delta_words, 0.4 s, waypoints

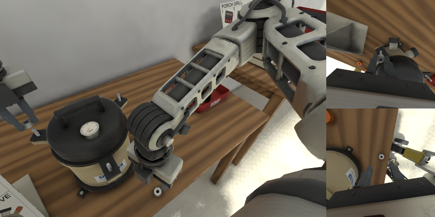R -19 408 161, 0 100 0, 83 0 -56, 48. L -322 286 244, 0 100 -1, 61 1 80, 20. Base. Camera 508, 0 70 71, 100 0 0

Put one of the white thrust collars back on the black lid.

R right 2 down 40 near 3 ccw 2 L left 1 down 5 tipaway 0 close 20 B500500500
